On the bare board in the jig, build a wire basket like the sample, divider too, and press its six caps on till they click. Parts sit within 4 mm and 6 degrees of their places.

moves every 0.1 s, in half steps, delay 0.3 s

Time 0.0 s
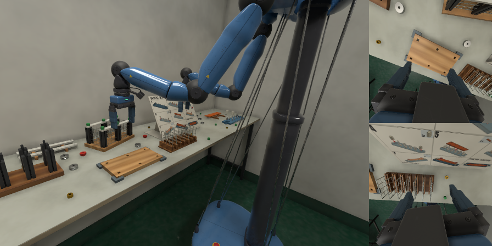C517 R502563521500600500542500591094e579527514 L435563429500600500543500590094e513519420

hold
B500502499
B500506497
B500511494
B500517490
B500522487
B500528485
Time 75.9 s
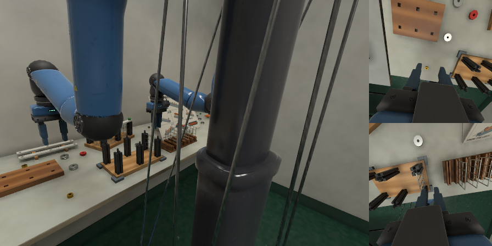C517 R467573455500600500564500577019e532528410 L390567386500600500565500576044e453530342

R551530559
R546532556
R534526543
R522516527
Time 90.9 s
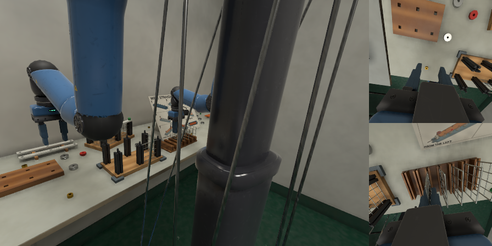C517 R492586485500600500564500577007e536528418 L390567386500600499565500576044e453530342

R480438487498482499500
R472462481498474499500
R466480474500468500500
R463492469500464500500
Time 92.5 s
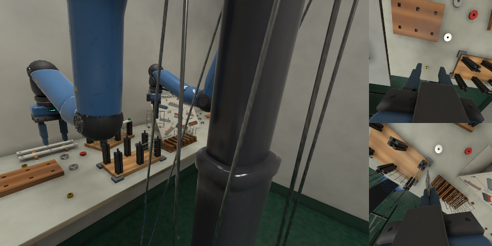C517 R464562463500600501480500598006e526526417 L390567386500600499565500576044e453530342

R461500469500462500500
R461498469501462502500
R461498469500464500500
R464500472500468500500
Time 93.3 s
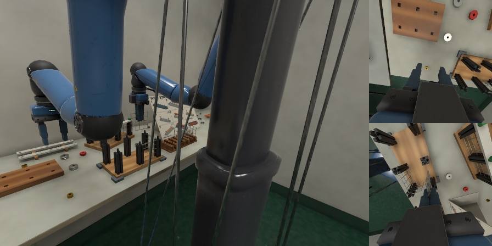C517 R447562450500600500431500572006e517524416 L390567386500600500565500576044e453530342

R497510497
R499508498
R500504500
R500502500
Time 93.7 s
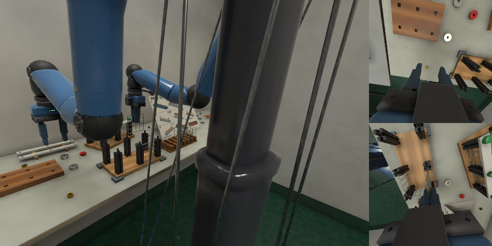C517 R443564448500600501423500564006e515523415 L390567386500600499565500576044e453530342

hold
hold
hold
hold
R500500500498500501500
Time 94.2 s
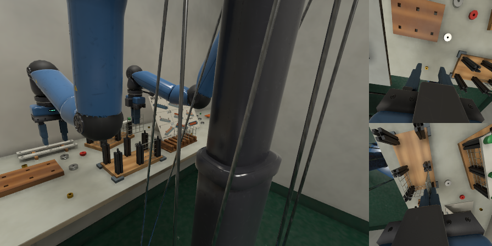C517 R443566448500600501423500564006e515523415 L390567386500600500565500576044e453530342

R500502500
R502504499498500501500
R502508499
R502516499498500501500
R502522499
R500526500
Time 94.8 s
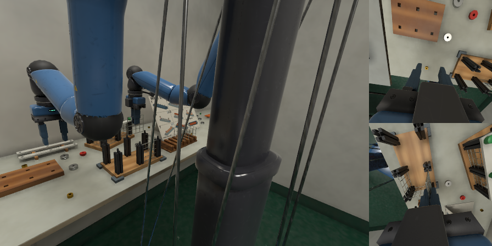C517 R443566448500600499423500564006e515523415 L390567386500600500565500576044e453530342

R500530500
R500540500
R502548499
R502560499
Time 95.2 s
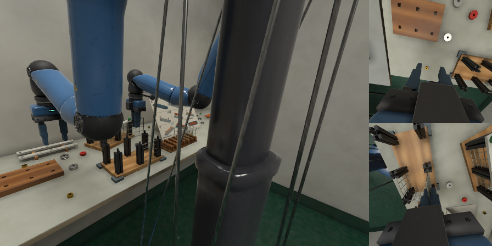C517 R444571448500600498423501564006e516523415 L390567386500600500565500576044e453530342

R500568500
R500562500
R500552500
R500538500
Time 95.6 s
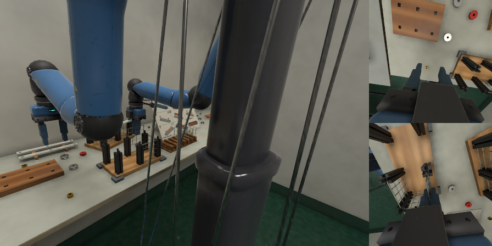C517 R444582448500600498423501564006e517524415 L390567386500600500565500576044e453530342

R500522500
R505524497
R504522499
hold
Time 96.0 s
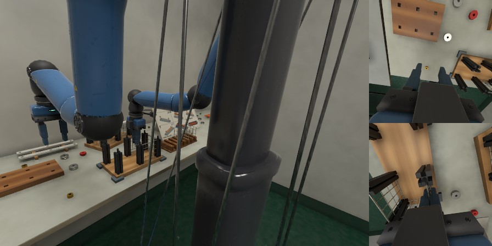C517 R443592448499600499423500564006e516523415 L390567386500600500565500576044e453530342

hold
hold
hold
R505506497
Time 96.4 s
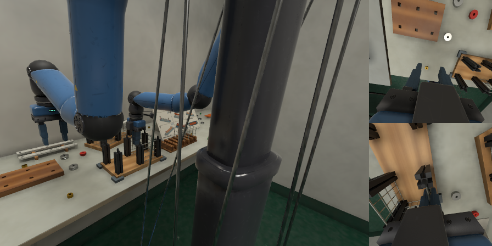C517 R443594448499600499423500564006e515523415 L391567386500600500565500576044e453530342

R505498497
R504484499
R500466500
R500458500
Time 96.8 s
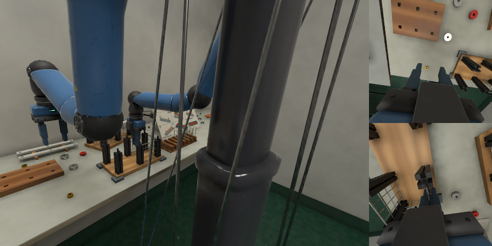C517 R443594448499600499423500564006e516523415 L390567386500600500565500576044e453530342

R502458499
R502458499
R500458500
R498458501
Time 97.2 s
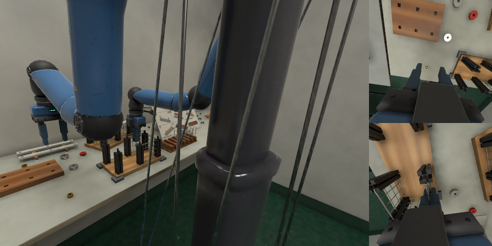C517 R444588448499600499423500564006e517524415 L390567386500600499565500576044e453530342

R498458501
R500458500
R500460500
R502462499
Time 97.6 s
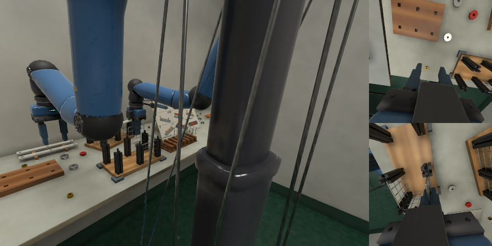C517 R444579448499600499423500564006e517524414 L390567386500600500565500576044e453530342

R502464499
R500474500
R500484500
hold
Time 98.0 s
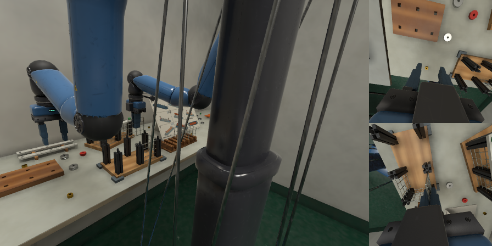C517 R444570448499600499423500564006e516523415 L390567386500600500565500576044e453530342

R500498500
hold
hold
hold
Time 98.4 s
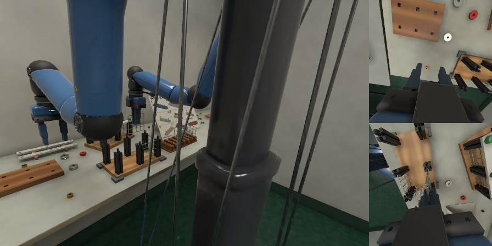C517 R444566448500600499423501564006e515523415 L390567386500600500565500576044e453530342

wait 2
R498502501
R498506499
R499514498
R500520500
R500526500
R500532500
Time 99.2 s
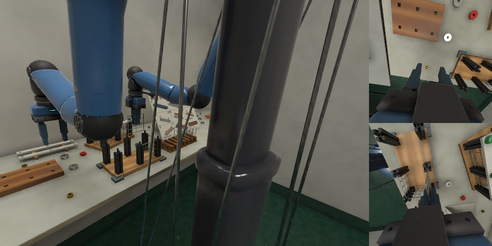C517 R443567448499600499423501564006e515523415 L390567386500600500565500576044e453530342

R500538500502500501500
R502546499
R502560499
R500568500
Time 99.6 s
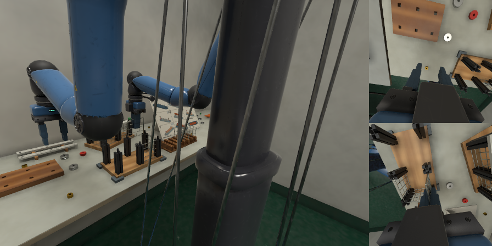C517 R443573448500600499423501564006e516523415 L390567386500600500565500576044e453530342

R500564500
R500554500
R500538500
R500522500
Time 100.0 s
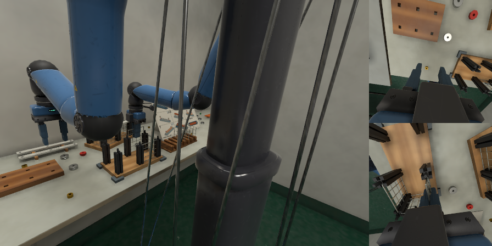C517 R443586448499600499423500564006e516524414 L390567386500600500565500576044e453530342

R499512498
R503512497
hold
hold
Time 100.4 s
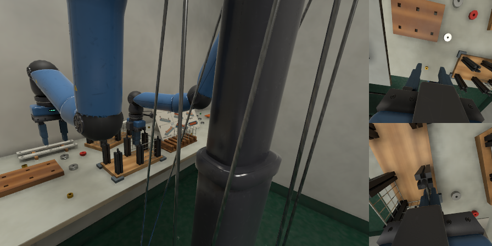C517 R443594448499600500423499564006e516523415 L390567386500600500565500576044e453530342

hold
R503506497
R503498497
R501482498
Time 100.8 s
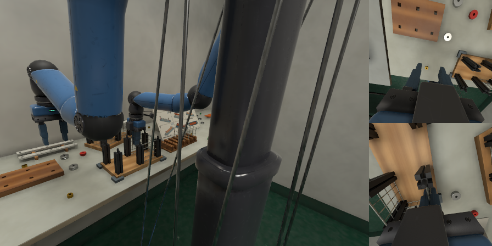C517 R443594448498600500423499564006e516523415 L391567386500600500565500576044e453530342

R500466500
R502458499
R502456499
R500458500
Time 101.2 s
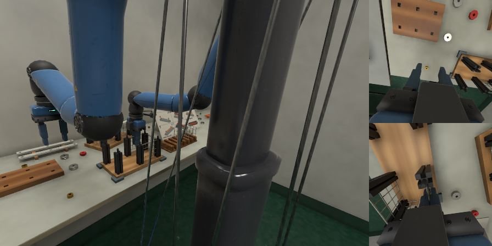C517 R443593448499600500423499564006e516524415 L390567386500600499565500576044e453530342

R500458500
R500458500
R500460500
R500460500
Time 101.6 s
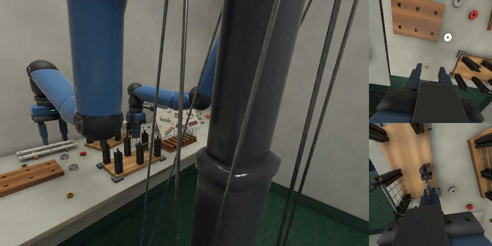C517 R443584448499600500423499564006e517524414 L390567386500600500565500576044e453530342

R500458500
R500460500
R499464498
R499474498
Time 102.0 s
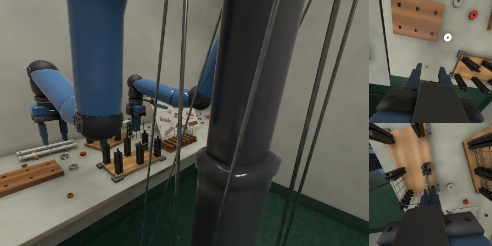C517 R443574448499600500423499564006e517524414 L390567386500600499565500576044e453530342

R500484500
hold
hold
hold
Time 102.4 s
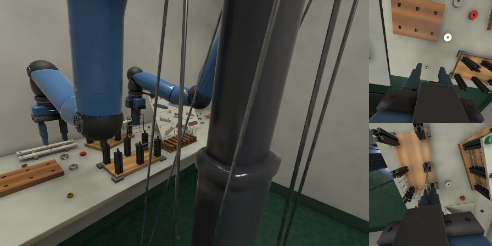C517 R443567447499600500423499564006e515523415 L390567386500600500565500576044e453530342

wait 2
R500496500498500501500
R502492501
R502488501498500501500
R502488501496500501500
R502498501
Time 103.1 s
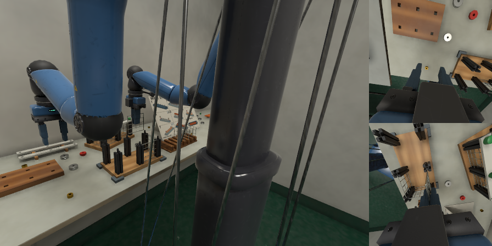C517 R443566448499600499423500564006e515523415 L390567386500600500565500576044e453530342

R502512501
R502524499
R500530500
R500540500501500502500
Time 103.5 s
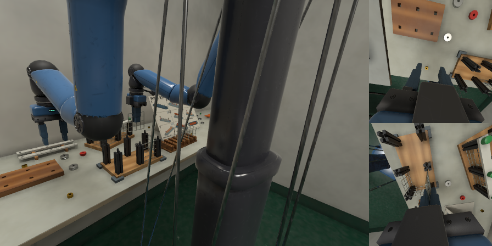C517 R444564448498600497423501564006e515523416 L390567386500600500565500576044e453530342

R500548500
R502560499
R500568500
R500564500
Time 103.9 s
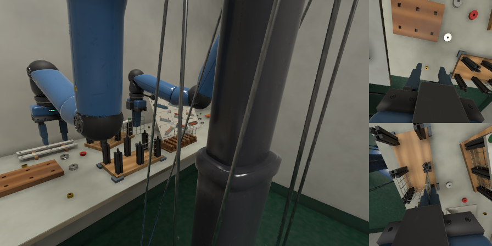C517 R444571448498600497423501564006e516524415 L390567386500600500565500576044e453530342

R500552500
R500536500
R500522500
R500512500
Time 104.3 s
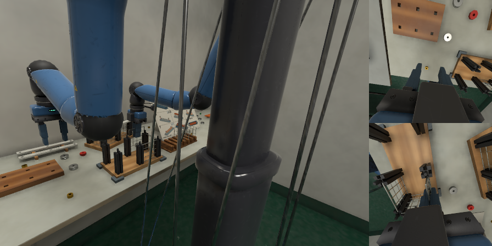C517 R444585448498600497423500564006e517524415 L390567386500600500565500576044e453530342

R500506500
hold
hold
R502500499
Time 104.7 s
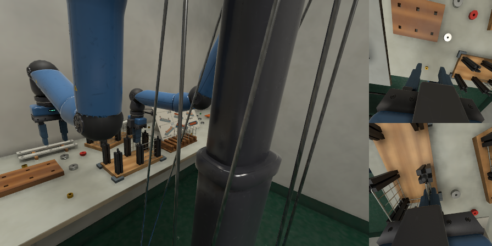C517 R444591448498600497423500564006e517524415 L390567386500600500565500576044e453530342

hold
hold
hold
R500500500500500500514
R500500500500500500513
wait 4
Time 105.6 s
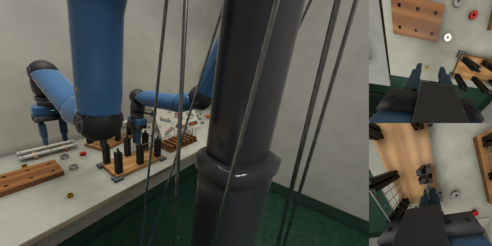C517 R444592448498600497423500564006e517524415 L390567386500600500565500576044e453530342

hold
hold
R500482500
R500462500
R502442501500502500500
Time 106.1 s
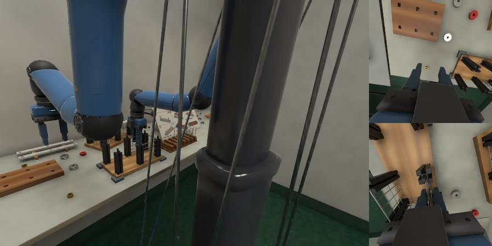C517 R444592448498600497423500564019e517524415 L390567386500600500565500576044e453530342

R507430504499506498500
R513434511499512498500
R521448517500518500500
R531468523500524500500
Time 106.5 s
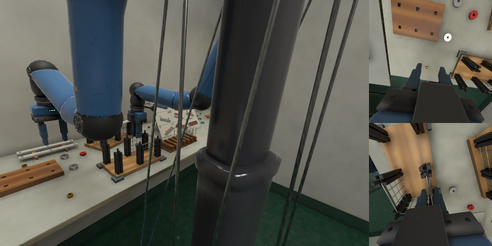C517 R444582448497600497424500565019e518524415 L390567386500600500565500576044e453530342

R539484529498532499500
R542494534498536499500
R543498536499536498500
R545502536499538498500
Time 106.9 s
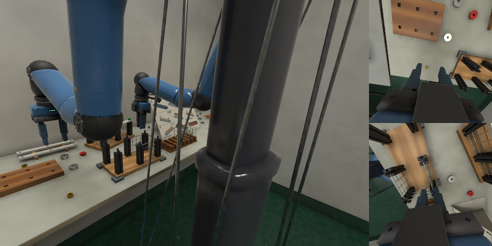C517 R450572453497600497435500576019e520525415 L390567386500600500565500576044e453530342

R545504536499538498500
R545504536501538498500
R545508536501538498500
R545510536500536500500
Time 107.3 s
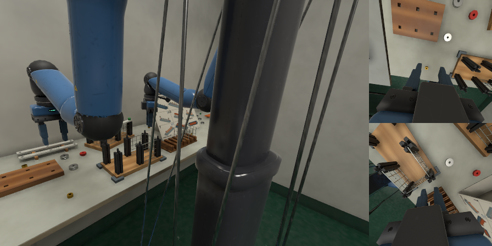C517 R459572461497600497460502592019e525526416 L390567386500600500565500576044e453530342

R545510536500536500500
R545510536501538498500
R544512534501538498500
R544512534499538498500
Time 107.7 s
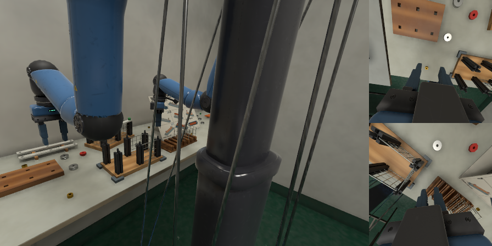C517 R469574469497600498488502599019e529527416 L390567386500600500565500576044e453530342

R545510536499538498500
R545510536502538499500
R545512536502536499500
R545510536501536498500
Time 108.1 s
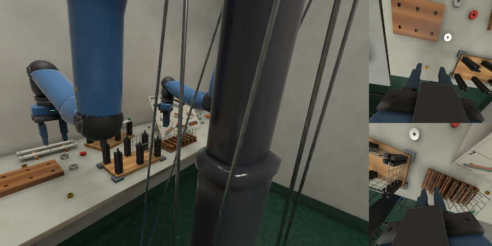C517 R479577476498600498517502598019e532527417 L390567386500600500565500576044e453530342

R545510536499538498500
R544510534499536498500
R540510533501534498500
R530506525501526498500
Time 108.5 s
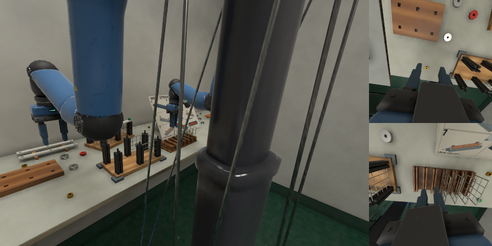C517 R489579484499600499544501590019e534527418 L390567386500600500565500576044e453530342

R518504514500516500500
R510502506
hold
hold
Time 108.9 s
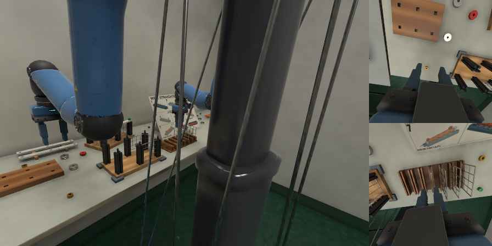C517 R497581491499600500563501577019e535527421 L390567386500600500565500576044e453530342

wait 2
R500502500
R502504499
R502510501501500498500
R502518501
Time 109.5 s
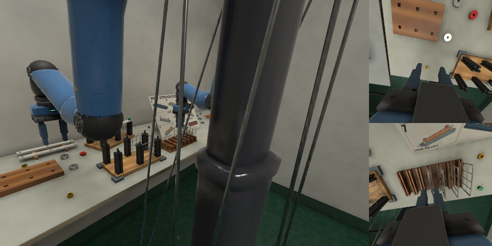C517 R497581491499600499565501576019e536527421 L390567386500600500565500576044e453530342

R501532502
R500544500
R500550500
R500550500
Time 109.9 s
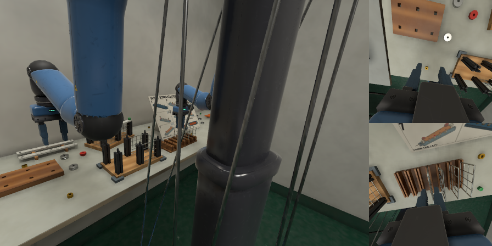C517 R498584491500600500565500576019e536527421 L390567386500600500565500576044e453530342

R500538500
R500524500500500500481
R500512500
R500504500
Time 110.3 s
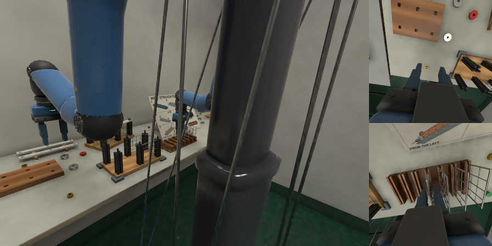C517 R498593491500600500565500576019e535527421 L390567386500600500565500576044e453530342

hold
hold
hold
hold
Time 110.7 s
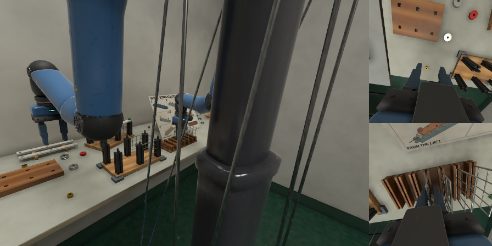C517 R498598491500600500565500576018e535527422 L390567386500600500565500576044e453530342

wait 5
R502498501
hold
hold
R502480499
R502454499
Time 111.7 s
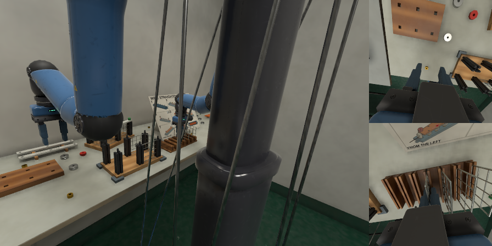C517 R498598491500600500564500577006e535527422 L390567386500600500565500576044e453530342

R501426502
R500402500
R497396495500500500500
R493402488
